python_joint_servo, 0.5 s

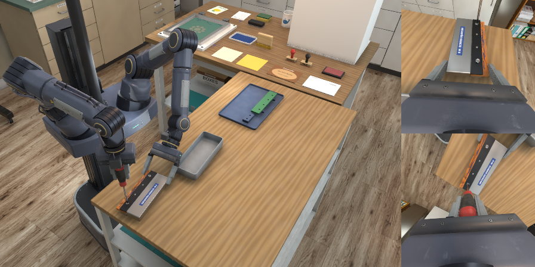R joints 9 32 21 75 -31 80 57, 534 -236 177, -1 1 -100, 64 77 0, 29. L joints -9 53 5 103 89 24 33, 504 -82 24, 25 -78 -58, -95 -31 0, 96. Torso joints 508. Camera 1221 -571 996, -53 53 -66, 71 71 1
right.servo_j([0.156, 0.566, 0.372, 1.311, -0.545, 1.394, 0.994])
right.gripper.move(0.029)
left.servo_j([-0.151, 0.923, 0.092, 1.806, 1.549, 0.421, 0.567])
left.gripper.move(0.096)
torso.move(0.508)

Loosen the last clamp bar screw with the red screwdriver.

right.servo_j([0.282, 0.609, 0.588, 1.306, -0.664, 1.450, -0.134])
right.gripper.move(0.000)
left.servo_j([-0.152, 0.922, 0.092, 1.807, 1.549, 0.419, 0.569])
left.gripper.move(0.087)
